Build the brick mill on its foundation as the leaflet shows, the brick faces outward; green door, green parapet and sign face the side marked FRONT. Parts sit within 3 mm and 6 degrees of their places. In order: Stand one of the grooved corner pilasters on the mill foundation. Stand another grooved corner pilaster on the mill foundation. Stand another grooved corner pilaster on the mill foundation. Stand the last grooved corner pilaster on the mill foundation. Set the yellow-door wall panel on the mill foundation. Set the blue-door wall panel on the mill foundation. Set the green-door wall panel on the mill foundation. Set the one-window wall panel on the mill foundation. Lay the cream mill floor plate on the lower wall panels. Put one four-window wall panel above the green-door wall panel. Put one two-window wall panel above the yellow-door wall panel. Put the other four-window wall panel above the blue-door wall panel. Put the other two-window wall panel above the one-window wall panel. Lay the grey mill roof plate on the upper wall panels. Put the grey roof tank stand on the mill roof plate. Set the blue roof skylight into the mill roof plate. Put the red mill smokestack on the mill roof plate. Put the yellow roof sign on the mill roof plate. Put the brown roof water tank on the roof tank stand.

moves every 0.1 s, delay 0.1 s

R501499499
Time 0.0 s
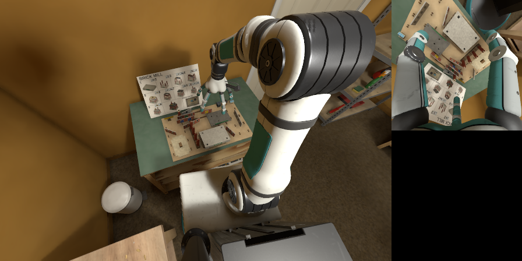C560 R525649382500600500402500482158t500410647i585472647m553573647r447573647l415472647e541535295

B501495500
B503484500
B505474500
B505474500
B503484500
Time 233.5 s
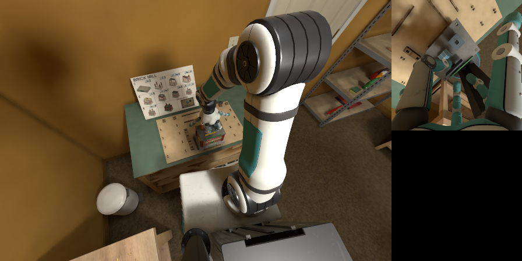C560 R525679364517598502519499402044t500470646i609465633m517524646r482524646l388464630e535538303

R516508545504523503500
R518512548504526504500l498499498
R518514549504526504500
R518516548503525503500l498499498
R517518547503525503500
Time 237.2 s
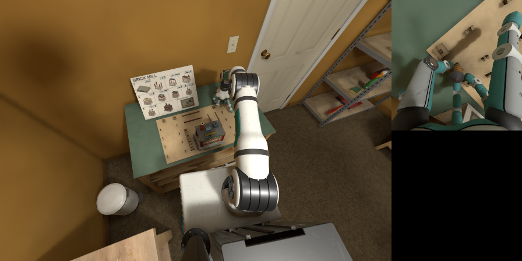C560 R548723440500600500407500464033t500476646i609465633m514520647r486520647l387463629e547604355

Rt500504500m497496500r503496500
Rt500504500m497496500r503496500
Rt500502500m500499500r500499500
Rt500503498i503499497m498497498r502496498l501500501
Rt500507496i500500499m495494496r505493496l504501503
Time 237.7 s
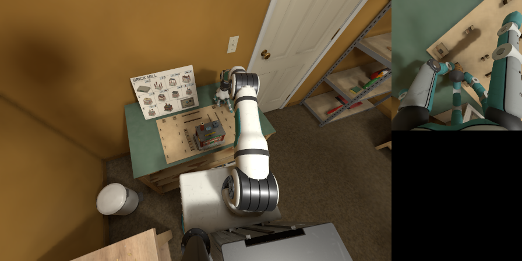C560 R548723441500600500407500464026t500479647i609465633m512517647r488517647l387463629e547604355

Rt500510494i497501502m494492494r506491494l507502506
Ri495501504m494492495r506492495l506502505
Rt500510495i496501503r506492495l506502505
Ri498500502l506502505
Rl506502505
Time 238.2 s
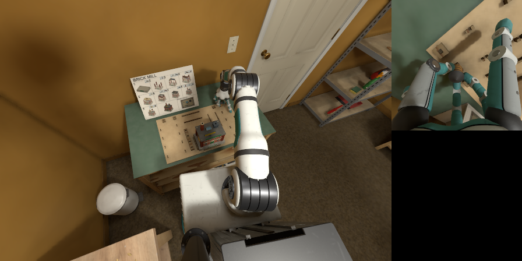C560 R548723440500600500407500464024t500480646i601467640m511516646r488516646l396466637e547604355

Rl506502504
Ri499501501l504501503
R500495499i497501502
R500490498i498501502l502501501
R499483494m495493496l499500500
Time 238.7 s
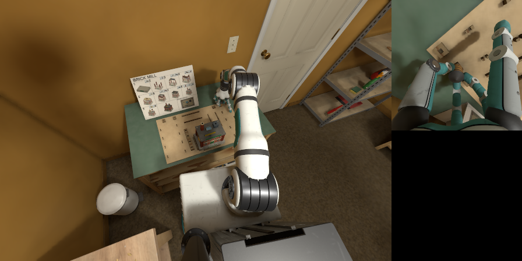C560 R548721440500600500407500464024t500480646i599468641m511516646r488516646l402468641e547602355

R498479487
R495474479i501500499l502501501
R492472470
R490472464
R490473460l503501502
